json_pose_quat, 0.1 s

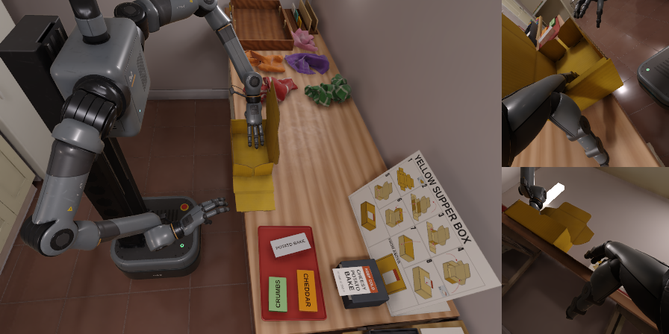R 343 -235 792, 80 32 -51, 47 20 86, 96, tips 17 -13 122, 29 106 123, 6 107 125, -18 107 121. L 501 157 828, 3 13 -99, -7 99 13, 96, tips 19 29 114, 33 -138 102, 6 -150 104, -21 -138 103. Base. Camera 368 -780 1743, 10 62 -78, 99 -8 6
{"right": {"position": [0.343, -0.235, 0.792], "rotation": [0.280, 0.482, 0.723, 0.408], "gripper": 0.096, "thumb": [0.017, -0.013, 0.122], "index": [0.029, 0.106, 0.123], "middle": [0.006, 0.107, 0.125], "ring": [-0.018, 0.107, 0.121]}, "left": {"position": [0.501, 0.157, 0.828], "rotation": [0.015, -0.036, 0.997, 0.066], "gripper": 0.096, "thumb": [0.019, 0.029, 0.114], "index": [0.033, -0.138, 0.102], "middle": [0.006, -0.150, 0.104], "ring": [-0.021, -0.138, 0.103]}, "base": [0.000, 0.000, 0.000]}

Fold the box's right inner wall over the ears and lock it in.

{"right": {"position": [0.353, -0.227, 0.776], "rotation": [0.329, 0.490, 0.680, 0.434], "index": [0.030, 0.107, 0.123]}, "left": {"position": [0.500, 0.159, 0.822], "rotation": [0.009, -0.034, 0.996, 0.084], "thumb": [0.019, 0.030, 0.114], "middle": [0.006, -0.140, 0.113]}}
